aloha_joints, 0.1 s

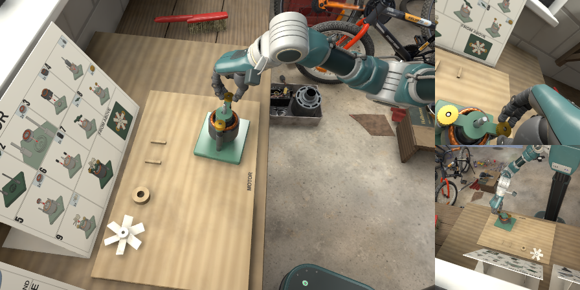R joints 21 40 -15 118 28 -91 36, 526 -240 135, 0 1 -100, 99 -16 0, 16, tips 12 31 124, 24 60 125, 5 62 125, -10 41 58, -21 41 52. Torso joints 766. Camera 365 280 721, 19 -53 -83, -93 -37 3
[0.375, 0.696, -0.254, 2.055, 0.486, -1.593, 0.622, 0.16, 0.012, 0.031, 0.124, 0.024, 0.060, 0.125, 0.005, 0.062, 0.125, -0.010, 0.041, 0.058, -0.021, 0.041, 0.052, 0.766]

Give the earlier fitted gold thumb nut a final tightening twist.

[0.382, 0.688, -0.264, 2.058, 0.460, -1.613, 0.643, 0.00, 0.020, 0.058, 0.113, 0.021, 0.048, 0.120, 0.005, 0.047, 0.119, -0.010, 0.042, 0.057, -0.021, 0.041, 0.052, 0.766]
